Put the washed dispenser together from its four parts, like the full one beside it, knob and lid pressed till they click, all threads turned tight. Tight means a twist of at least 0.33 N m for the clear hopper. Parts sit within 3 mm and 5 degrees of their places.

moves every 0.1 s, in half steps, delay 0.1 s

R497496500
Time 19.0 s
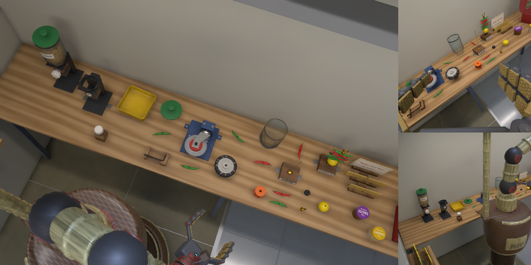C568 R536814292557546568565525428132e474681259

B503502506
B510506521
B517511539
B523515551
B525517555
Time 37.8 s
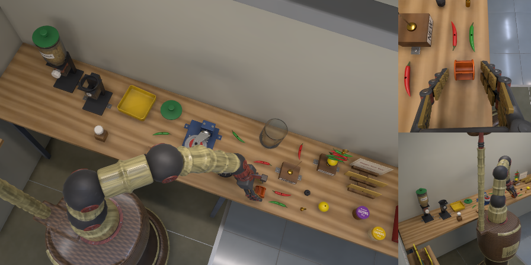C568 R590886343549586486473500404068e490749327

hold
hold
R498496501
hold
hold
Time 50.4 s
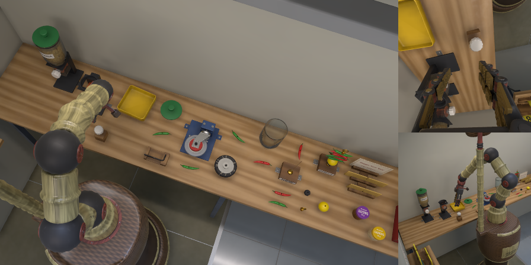C568 R418850410471593521446502416060e429717317

R521542424508514517500
R506552457503508510500
R494554489
R493534503500500500500
hold
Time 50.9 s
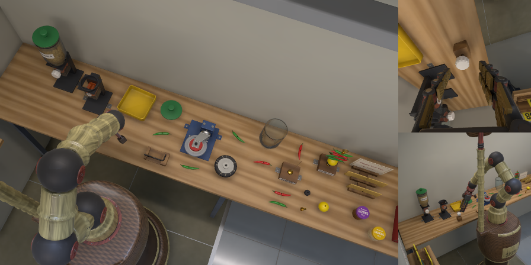C568 R419863400465590526440500420060e430723314

hold
R501494494
R500500500
R493520508
R486542514
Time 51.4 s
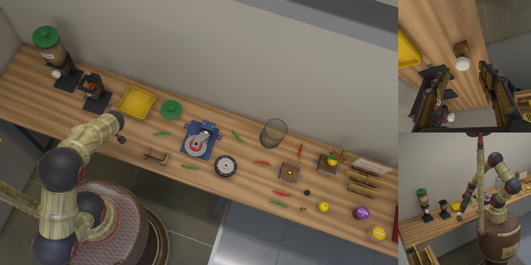C568 R418865401465590527440500420060e430724316

R484550515
R486544514
R492526506
hold
R500496497
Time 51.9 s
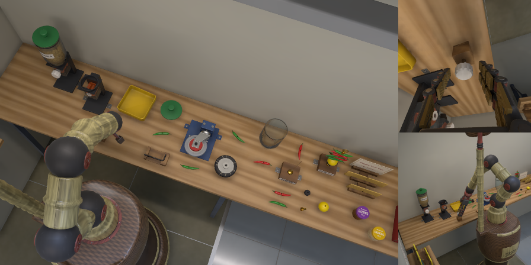C568 R415875404465590526440500420060e431730323

hold
hold
hold
hold
R502496499
hold
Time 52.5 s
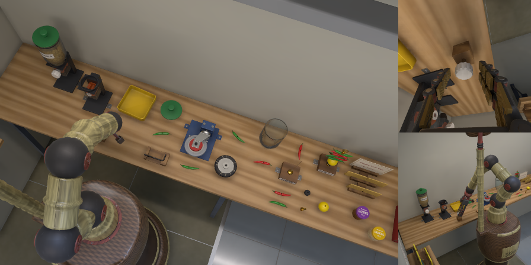C568 R415874405465590527440500420060e431730323

hold
hold
R500498497500500500464
hold
hold
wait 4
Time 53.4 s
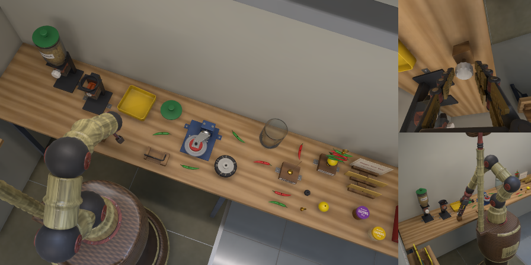C568 R415875405465590526440500420037e431730323

hold
hold
hold
hold
hold
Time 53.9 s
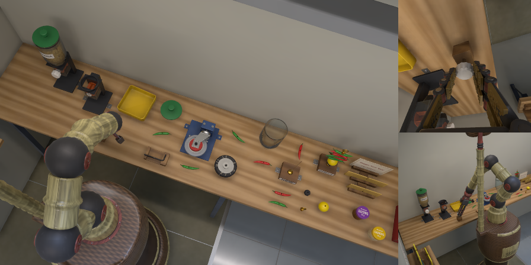C568 R415875405465590526440500420036e431730323

R502464499e498490476
R500428500e492474455
R499404498500496497500
R496404498499490493500
R490436500499474486500
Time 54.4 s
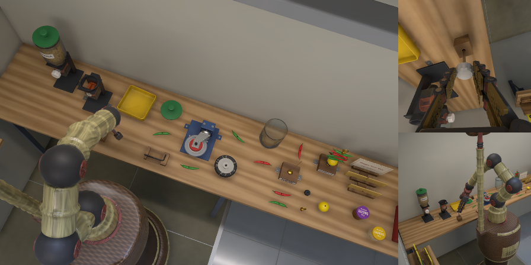C568 R415860404466590526442502419036e429722313

R483474504497460477500
R475502504494448467500
R473510504492440458500
R473512501491438451500
R474512500490438446500
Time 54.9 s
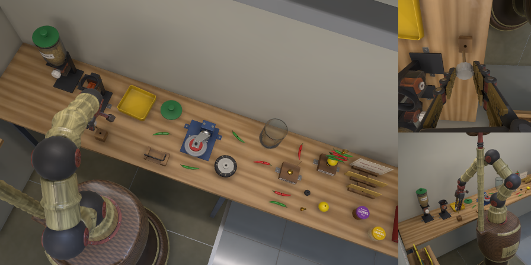C568 R409856406487599509484507401036e425718324

R477510500492440442500
R481510502498442443500e446524538
R483508504503444443500
R481508502507446445500
R481506505511446447500
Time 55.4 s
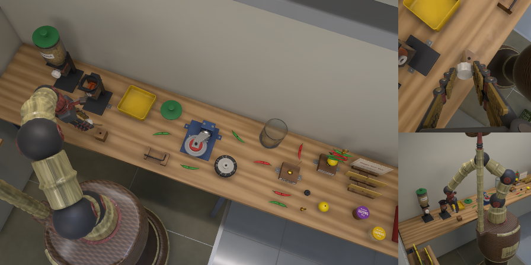C568 R402860407537592512540496408036e410723333

R481508505516444449500
R483508504519444454500
R481508502520444458500
R480508503521444462500
R478508505522444467500
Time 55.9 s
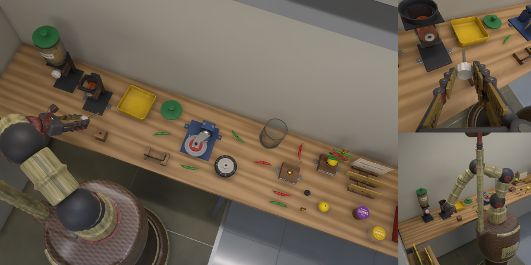C568 R396863409557564551576482438036e398733331

R480508503521448475500
R484508505518454481500
R496506521513468487500
R508504532507482492500
R512500524503492497500e500508516
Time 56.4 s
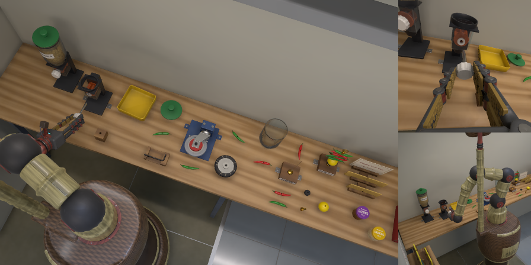C568 R391865414540543580591474468036e397741330

Re498502510
hold
hold
hold
hold
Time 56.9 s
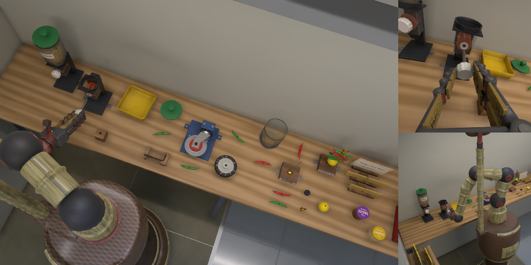C568 R392865416539542582592473470036e397741331

hold
R503496497
R503496497
hold
hold
R502494512502502499500
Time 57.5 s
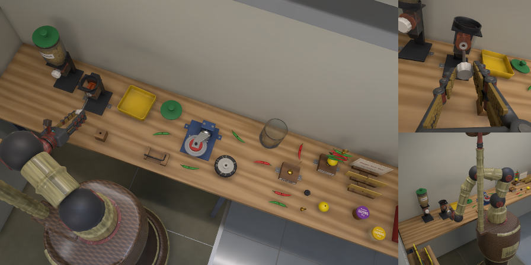C568 R392865416539543582592473470036e397740331

R503492526506504498500
R505494529
R509496524
R511494520
R509494518
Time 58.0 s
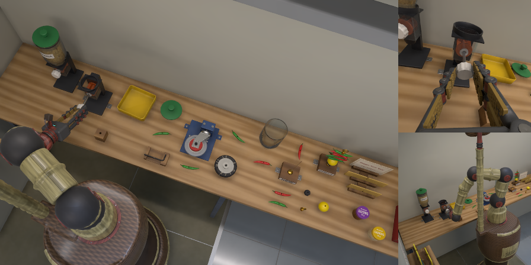C568 R394865423541540582591473468036e397742335

R506496511
hold
hold
hold
hold
hold
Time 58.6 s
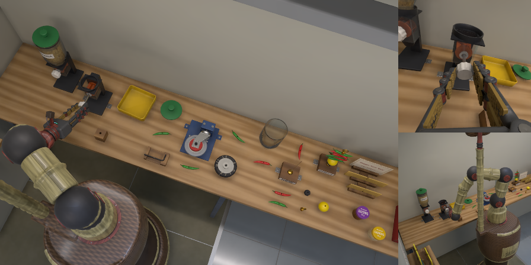C568 R394864425541540582591473468036e397742336

R500496497
hold
R499496496
hold
hold
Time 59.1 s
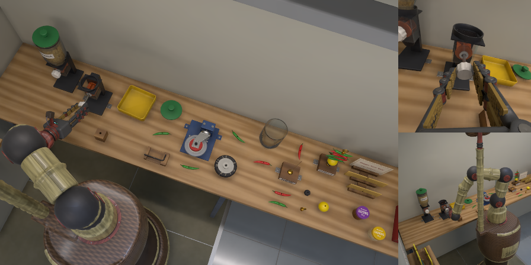C568 R394864425541540582591473468036e397742336

hold
hold
R506496511
R509496524
R511496530
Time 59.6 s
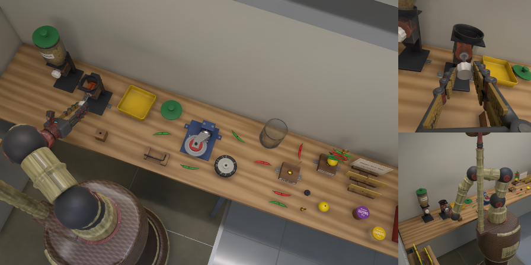C568 R395864428541540582591473468036e397743337

R510496528
R511496527
R510496525
R509494524
R508494522
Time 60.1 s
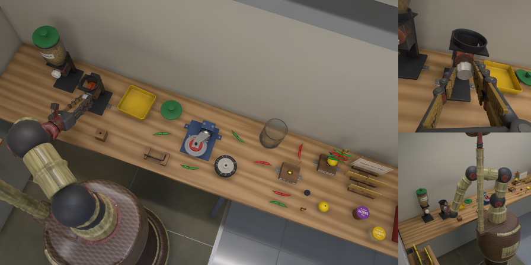C568 R398865435541540582591473468036e398744341

R508492527
R511492532
R510492535
hold
hold
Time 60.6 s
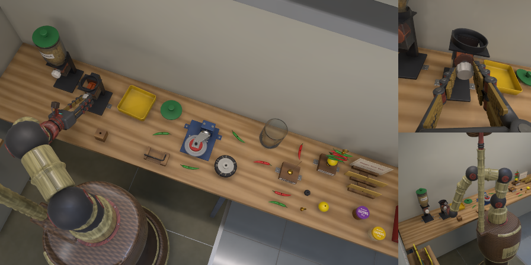C568 R398865435541542581591473468036e399744342

R506494523
R503494510
R500496500
R498496491
R498496491
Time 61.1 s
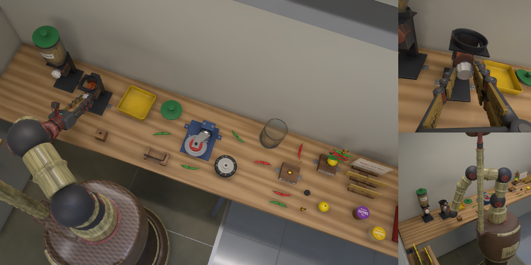C568 R398865435541541582591473468036e398743341

hold
hold
R498496491500500500512
hold
hold
hold
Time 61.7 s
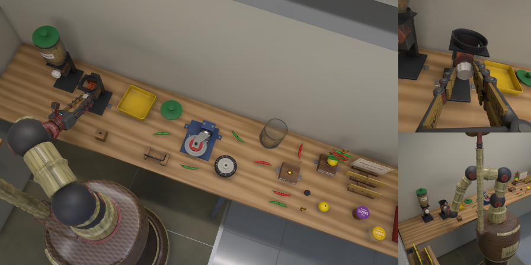C568 R398865435541540582591473468036e398744341

hold
hold
hold
hold
hold
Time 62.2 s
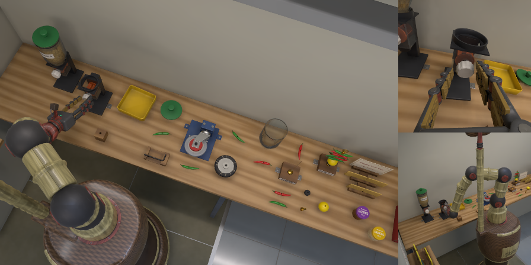C568 R397865434541540582591473468048e398743341

hold
hold
R495482465501502502540
R497464438503504503540
R521440440504510505540
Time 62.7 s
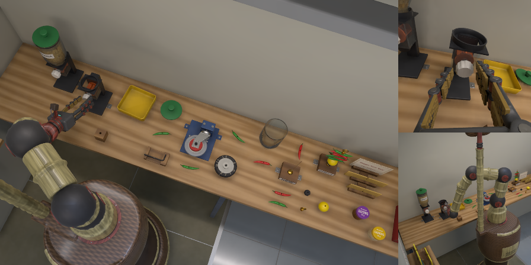C568 R396863430541541582591474467048e399740336

R551426459505516506540
R571420479506522508540e555456456
R581422489506526511540
R588428491506532511540
R592434490508538509540
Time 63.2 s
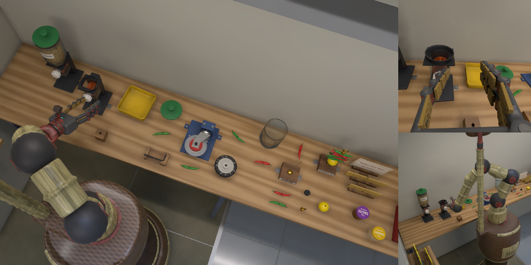C568 R412844422551541576586483451075e413727323

R596442489509542511540
R601448488507546512535
R605456487507550512500
R607462486507552512500
R608468485507552512500
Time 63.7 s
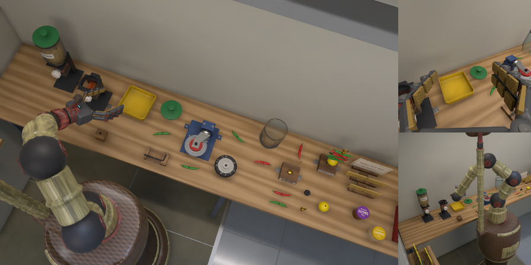C568 R439831419573544553560496420119e419721321

R608470485508554514500
R611476485507556515500
R611480485506556513500
R611484485507556512500
R608486485510556512500e526506546
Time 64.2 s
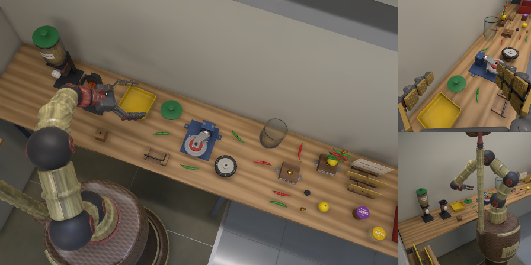C568 R469825416583553515514506401124e424719329

R610488484511556514500e533510548
R610492484511556514500e540510553
R611494485511554514500e545510556
R610498486511552514500e552514555
R610502486514550514500e558518553
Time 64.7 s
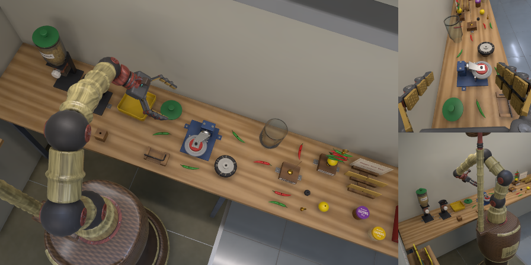C568 R498823413573565480462514409124e435721342

R608502485516550513500e563520550
R608504485516548513500e569522545
R607506486518546513500e573526539
R607508486522544511500
R605508487525540506500
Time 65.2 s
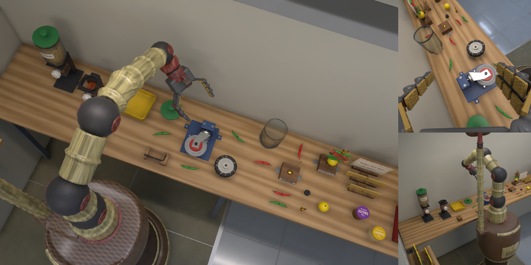C568 R528826410548579462423517439124e454727352

R606510489530538502500
R605512490534536501500
R605512490536534500500
R605512490536532497500
R603516491536530497500
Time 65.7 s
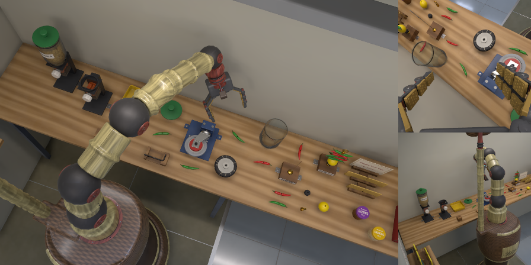C568 R557829408533590472406527477124e472732352

R603518491536528497500
R603520491534524498500
R602520493532522502500
R600520494528522509500
R597522494521520517500e596576508
